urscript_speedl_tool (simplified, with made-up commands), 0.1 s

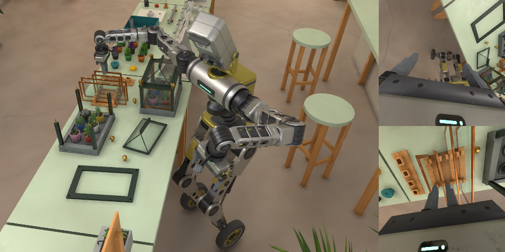R -433 1135 1754, 1 100 2, -12 2 -99, 19. L 88 933 829, -16 97 20, -59 -26 77, 110. Base. Camera 1315, 2 66 75, 100 -4 0

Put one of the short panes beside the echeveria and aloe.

right: speedl(in_tool([-0.007, 0.004, 0.061, 0.00, 0.00, 0.00]), a=5)
right: rq_move(212)
left: speedl(in_tool([0.000, 0.000, 0.000, 0.00, 0.00, 0.00]), a=5)
left: rq_move(0)
set_base([0.000, 0.000, 0.00])
